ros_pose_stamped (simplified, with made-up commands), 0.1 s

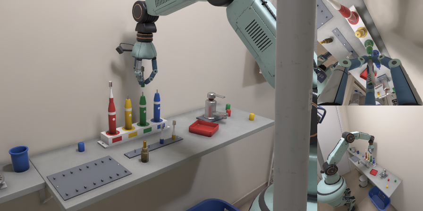R 589 25 221, 6 2 -100, 49 -87 2, 10, tips 0 -13 146, 11 7 145, -12 7 145. Base. Camera -253 635 466, 73 -60 -31, -63 -78 1
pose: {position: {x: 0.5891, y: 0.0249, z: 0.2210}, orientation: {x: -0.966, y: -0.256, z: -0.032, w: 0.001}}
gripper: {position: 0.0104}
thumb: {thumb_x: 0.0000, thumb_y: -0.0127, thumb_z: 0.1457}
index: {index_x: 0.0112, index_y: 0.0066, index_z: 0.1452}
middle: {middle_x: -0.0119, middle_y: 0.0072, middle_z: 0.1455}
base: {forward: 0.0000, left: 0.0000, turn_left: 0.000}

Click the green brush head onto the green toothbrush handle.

pose: {position: {x: 0.5893, y: 0.0235, z: 0.2130}, orientation: {x: -0.966, y: -0.256, z: -0.033, w: 0.001}}
gripper: {position: 0.0000}
thumb: {thumb_x: 0.0000, thumb_y: -0.0064, thumb_z: 0.1427}
index: {index_x: 0.0038, index_y: 0.0022, index_z: 0.1413}
middle: {middle_x: -0.0040, middle_y: 0.0022, middle_z: 0.1417}
base: {forward: -0.0001, left: 0.0001, turn_left: 0.000}
